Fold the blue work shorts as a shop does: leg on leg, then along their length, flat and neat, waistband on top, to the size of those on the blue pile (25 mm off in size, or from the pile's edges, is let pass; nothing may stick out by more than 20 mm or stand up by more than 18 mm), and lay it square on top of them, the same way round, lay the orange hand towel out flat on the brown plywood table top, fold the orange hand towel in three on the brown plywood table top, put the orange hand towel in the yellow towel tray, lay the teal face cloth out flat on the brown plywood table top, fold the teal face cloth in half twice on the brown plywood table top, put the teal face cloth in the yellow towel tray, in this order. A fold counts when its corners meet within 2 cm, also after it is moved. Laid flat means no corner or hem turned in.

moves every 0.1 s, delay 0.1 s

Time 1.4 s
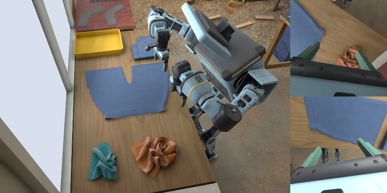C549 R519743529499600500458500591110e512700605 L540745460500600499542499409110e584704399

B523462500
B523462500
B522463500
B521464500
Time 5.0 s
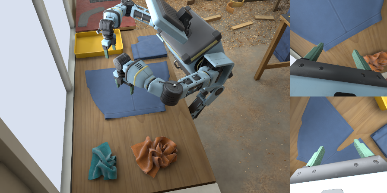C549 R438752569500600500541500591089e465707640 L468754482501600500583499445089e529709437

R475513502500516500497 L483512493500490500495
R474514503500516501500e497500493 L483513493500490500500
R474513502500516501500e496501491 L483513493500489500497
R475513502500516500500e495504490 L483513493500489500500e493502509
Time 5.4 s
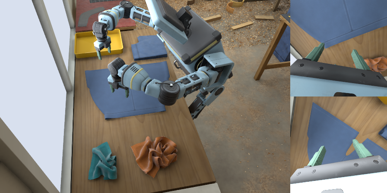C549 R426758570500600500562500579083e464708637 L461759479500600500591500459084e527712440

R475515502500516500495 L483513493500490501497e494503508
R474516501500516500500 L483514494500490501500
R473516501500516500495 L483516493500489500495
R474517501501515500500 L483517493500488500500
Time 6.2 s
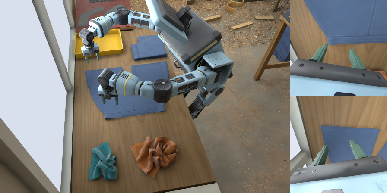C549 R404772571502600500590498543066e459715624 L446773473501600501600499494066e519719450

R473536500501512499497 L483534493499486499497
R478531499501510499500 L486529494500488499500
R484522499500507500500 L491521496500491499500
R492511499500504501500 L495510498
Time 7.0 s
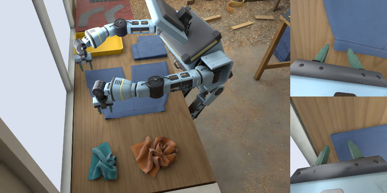C549 R391790571503600501597496523057e456726607 L438790469504600501598496517056e512729466

R499505500 L500505499
R499509499 L499509499
R498510499 L499511499500499500500
R498510499 L499512499
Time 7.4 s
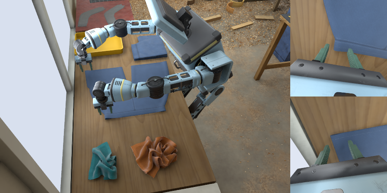C549 R390792571503600501597497523057e456727606 L438792469503600501598496517056e512730466

R498511499 L499511499
R498511500 L499510500
R499506500 L500506499
R500502499500499500500 L500503500
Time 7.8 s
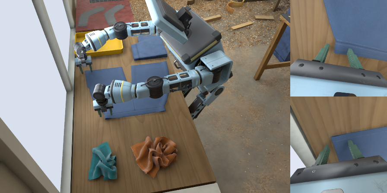C549 R389796571503600501597496523057e456730603 L437796469503600501598496518056e512732469

hold
R500500500
hold
R500501500 L500501500
R500502500 L500502500
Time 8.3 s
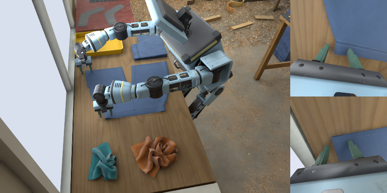C549 R389797570503600501597496524057e456730602 L437797469503600501598496518056e512733470

R500504500 L500503500
R500504500 L500503500
R500503500 L500504500
R500502500 L500504500
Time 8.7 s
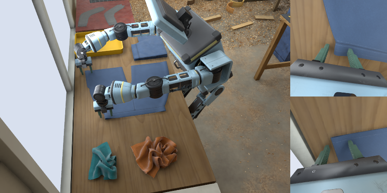C549 R389798570503600501597496524057e456731602 L437798469504600501598496518056e512733470

R500503500 L500503500
R500503500 L500503500
R500503500 L500503500
R500504500 L500504500
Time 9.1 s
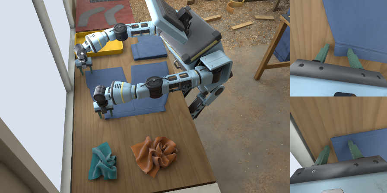C549 R389799570503600501597496523057e456732602 L437800469503600501598496518056e512734471

L500504500
L500504500
hold
hold
R501503500500500500493 L500503500500500500493
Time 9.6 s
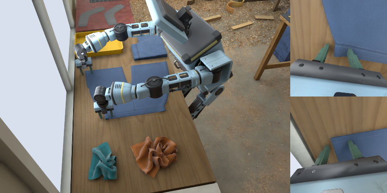C549 R389799570503600501597497523056e456732602 L437801469503600501598497518056e511735471

R502503501 L501503500
R503503501500500499489 L502503500500500501491
R503503501 L503503500
R503503501500500500492 L502503500500500500493
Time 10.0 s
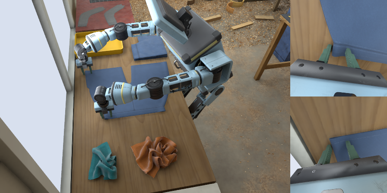C549 R390799571504600501597496523042e456732603 L438801469503600501598497518042e512735468

R503503501 L503503500
R502503501500500500493 L502503500500500500492
R503503501 L503503500
R503503501500500501493 L503503500500500501493
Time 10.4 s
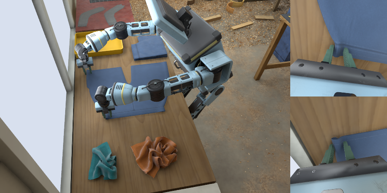C549 R391799571504600501597496523028e456731606 L439800469504600501598496518028e513734465

R503503501 L503503500
R503503501500500500493 L503503500500500500493
R503504501 L503503500
R503504501500500500494 L503503500500500500494
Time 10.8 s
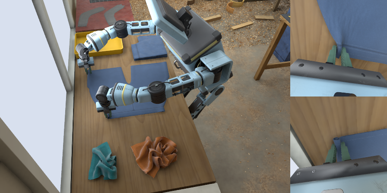C549 R393799571503600501597497523015e456730609 L441800469503600501598497518014e515734461

R504503502 L503503500
R504504502500500499494 L503504500500500499495
R504504502500500499494 L504503500500500499495
L504504500500500500495
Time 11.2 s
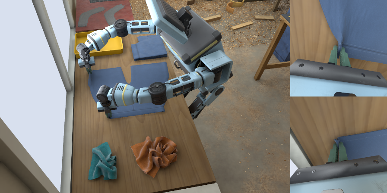C549 R394799571503600500597497523004e456730611 L442800470503600501598497518009e515734459

L502504499500500500495
R501503501 L501503499
hold
hold
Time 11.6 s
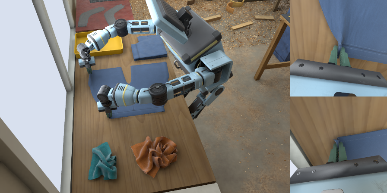C549 R394799571503600500597497523004e456730612 L442800470502600501598498518009e516733457

hold
R501497501501500500500 L501499500
R502489501501501501500 L502495500
R503479501 L503489500499500501500
R505472501500501502500 L504484500
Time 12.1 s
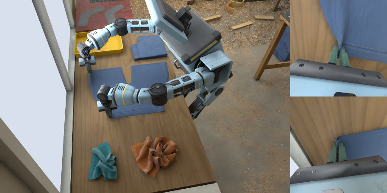C549 R395796572502600501597497522004e456728613 L443799470503600501598497518008e516733457

R506470501500501502500 L504482500499500501500
R507470501500501502500 L504482500500500501500
R508471501 L505483500500500502500
R510471502499500502500 L506483501500500502500
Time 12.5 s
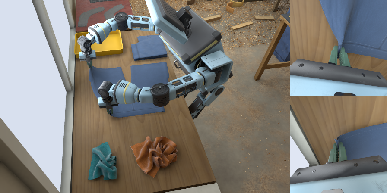C549 R398783572499600501598501521004e457722620 L445791470500600500598500518008e518729452

R511472502499500502500 L506483501499500502500
R513472503500500502500 L507484502499500502500
R514473503500500502500 L508484502500500502500
R515474503500500502500 L509485501500500502500
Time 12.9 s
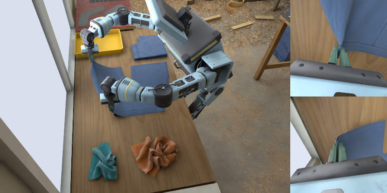C549 R403771573496600500598504521004e459716627 L447784471497600499598504518008e521724446

R516475502499501503500 L510486502500500503500
R517476503499501504500e508487517 L510486502499500504500
R518477504499501504500 L511486502499500504500
R520477503499501504500 L512486502499500504500
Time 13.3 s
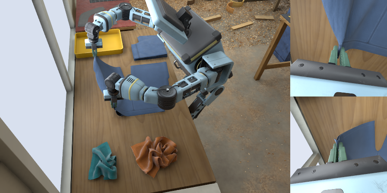C549 R410760574490600499597510520004e462711634 L452777471491600498598509518008e525721440

R521478504499501504500 L512488502499500504500
R521479504499501504500 L512489502500500504500
R522481504499501504500 L513489503500500505500
R523482504499501504500 L513489503499500505500
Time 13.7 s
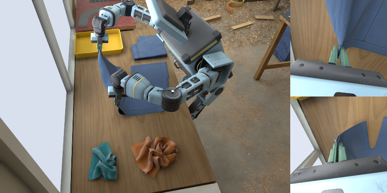C549 R420751576484599497597516518004e467707642 L457772472485599497597515518008e530718435

R524483505500501504500 L514489502499500504500
R525483505500500505500 L515490502499500504500
R525484504499500505500 L515491503499500505500
R526485505499500504500 L515492503499500505500
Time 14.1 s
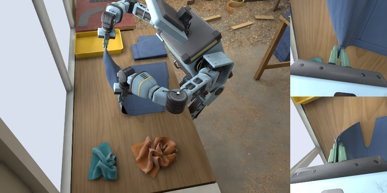C549 R430743578476597497595524518004e471706649 L463768474478597495596523517008e536715429

R526488505499500504500e511495513 L515493503499500505500
R527490505499500505500 L515494503499500505500
R527492505499500505500 L516495503499500504500
R527493505499500504500 L516496502499500504500
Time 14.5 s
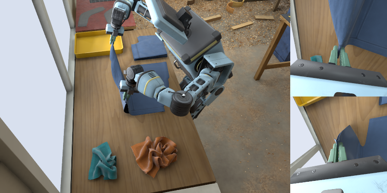C549 R442738580469595495593531517004e475704655 L470765475470595494594531517008e541714425

R528494505499500504500 L516497503499500504500e512494492
R528494505499500504500 L517497503500500505500
R529496506500500504500 L517498503499500504500
R529497506500500504500 L517499503499500504500
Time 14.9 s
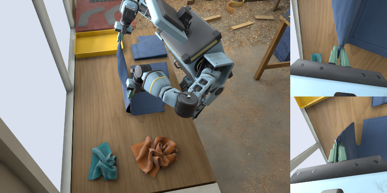C549 R454736582463593494591538517004e479704659 L477763476463593493591537517008e546712422

R523498504499500503500 L514498502499500503500
R516499503500500502500 L509499501500500502500
R509499502 L504500501500500501500
hold
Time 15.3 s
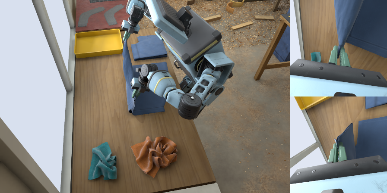C549 R463735584458591493589542516004e482704662 L483763477459591492590541516008e550712419

L500500500
hold
hold
hold
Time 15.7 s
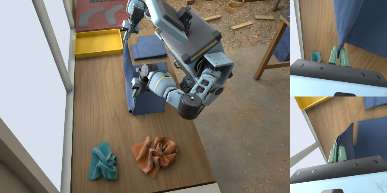C549 R463735584459591493589542517004e482704662 L483763477459591492590541516008e550712419

hold
hold
hold
hold
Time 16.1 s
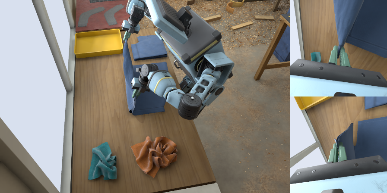C549 R463735584459591493589542517004e482704662 L483763477459591492590541516008e550712419

hold
hold
hold
R499500499 L500500499
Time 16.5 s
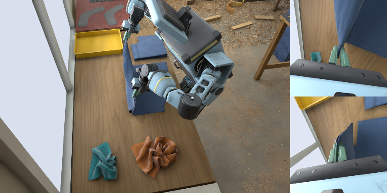C549 R463735584459591493589542517004e482704662 L483763477459591492590541516008e550712419

R498500498 L500500498 B499500499
R498500497 L499500497500499500500 B497500498
R497500495499499500500 L499500496 B496500496
R496499494 L499499494500499500500 B495499495
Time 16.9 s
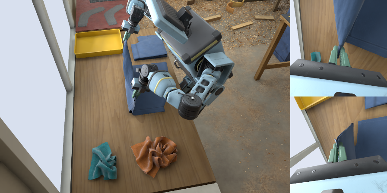C549 R463735583459591493589542516004e482704662 L483763477459591492590541517008e550712419

R494499492500499500500 L498500492500499500500 B494499494
R492500490500498500500 L498500491500498500500 B493499493
R492500489500498500500 L498500490 B492499492
R491500487500498500500 L498500488500498500500 B491498491
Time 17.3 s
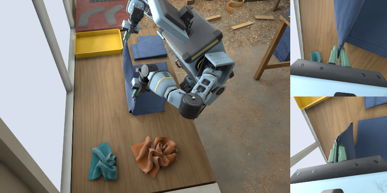C549 R463735583459591493589542517004e484703662 L483763477459591492590541517008e552713420

R490500486500498501500 L497500487500498500500 B490498489
R489500485500498501500 L496500486499498501500 B489498488
R488500484500498500500 L497499485499498501500 B488499488
R487499482500497500500 L497499484500497500500 B488498487
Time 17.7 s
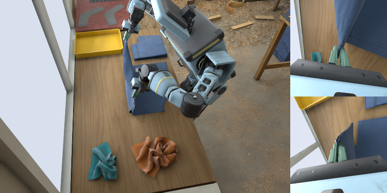C549 R463735584459591493589542516004e487702663 L482763477459591492589542516008e554713422

R486499481500497500500 L496500483500497500500 B487498486
R484500480500497500500 L495500482500497500500 B486498485
R485500480499497500500e491494483 L496500481500497500500 B485498485
R485499478499497501500 L496500480500497500500e507498496 B485498485
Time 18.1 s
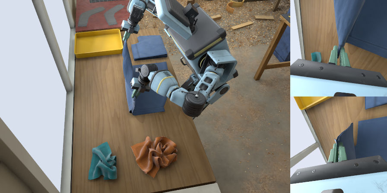C549 R463735584459591493590541516004e491700662 L482763477459591492589542516008e556714424

R484499478500497501500 L495500480500497500500 B484498484
R483500477500497500500 L495499480500497500500 B484497483
R483500477500497500500 L495499479500497500500 B484497483
R483500477500496500500 L495500479500496500500 B484498483
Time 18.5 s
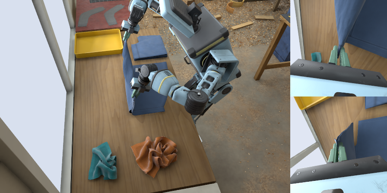C549 R463735584459591494590542516004e497698662 L482763477459591492590541516008e559714428

R483500476500496501500 L495500478500496500500 B483498483
R483499476499497501500 L495500478500496501500 B483497483
R483499477499497500500e491496480 L495499479500497501500 B483497483
R483500478500497500500 L495500480499497500500 B483498483
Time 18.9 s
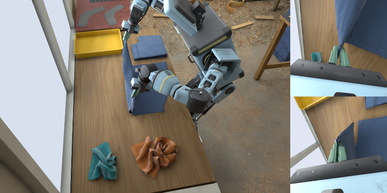C549 R463735584459591493589542516004e503698661 L481763477459591492589542516008e562715431

R483500477500497501500 L495501478499497500500 B483498483
R483501476500496501500 L495501478500497500500 B484498483
R483499478500496500500 L495499480500497500500 B485498483
R484500479500497500500 L495500481500497500500 B485497484
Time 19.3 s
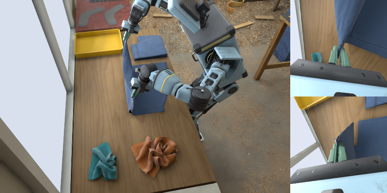C549 R462735584459591493589542516004e511697659 L481763477459591492589542515008e564716434

R485500480499498501500 L495500482500497500500 B485497485
R485500481499497501500 L496500483500497500500 B486498486
R486499481500497500500 L496499483500497500500 B487498486
R487499481500498500500 L496500483500497500500 B487498487
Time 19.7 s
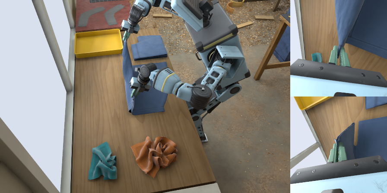C549 R462735585459591493589542516004e517698657 L481763478459591492590542515008e566716437

R487500484500498500500 L496500485500497500500 B488498488
R489500486500498501500 L497499487 B489499489
R490500486500498501500 L497499488500498500500 B490499490
R490500487500498500500 L497500488 B491499491
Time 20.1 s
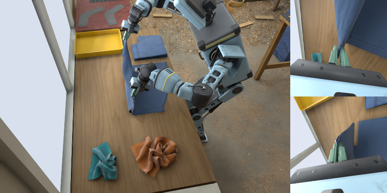C549 R462735585458591494589542515004e523698654 L481763478459591493590541515008e567717440

R491500489500498500500 L497500490500498500500 B492499492
R493499491 L497500492 B494499493
R494499493500499500500 L498500493 B495499494
R495500494 L498500494 B495499495
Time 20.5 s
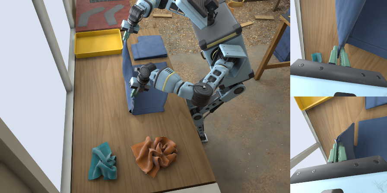C549 R462735585459591494589542515004e527698651 L480763478459591493590541515008e568717442

R496501496 L499500496500499500500 B496499496
R498499498 L500500498
R499500499500499501500
L499501499
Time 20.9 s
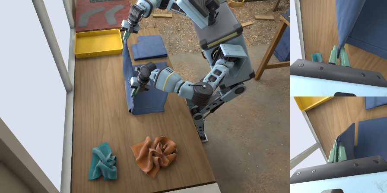C549 R462735585459591494590542515004e529699650 L480762478459591493590541515008e568717443

R500500500500500500500
hold
hold
R500500500
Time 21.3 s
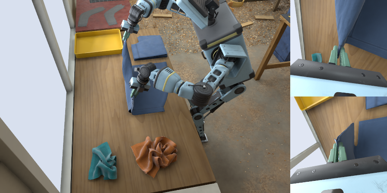C549 R462735585458591494589542516004e529699650 L480763478459591493590541515008e568717443

hold
hold
hold
hold
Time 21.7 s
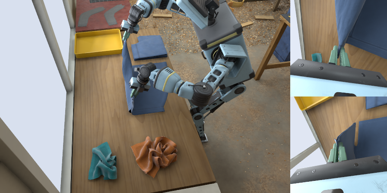C549 R462735585458591494589542516004e529699650 L480763478459591493590541515008e568717443

hold
hold
hold
hold
